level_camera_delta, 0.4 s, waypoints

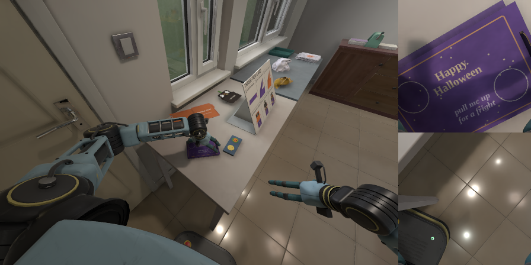R 337 481 179, 0 87 50, 100 0 1, 112, tips 19 -79 123, 19 78 123, -19 79 124, -19 -78 123. L 21 552 431, 13 94 32, 93 0 -37, 112, tips 19 79 123, 19 -78 123, -19 -80 122, -19 79 123. Base. Head 25 47. Camera 572, 0 73 68, 100 0 0

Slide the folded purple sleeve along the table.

R500500500t500499500i500500500m500500500r500500500 L503503437499467500500t500500500i500500500m500503502r500499500 B500500500
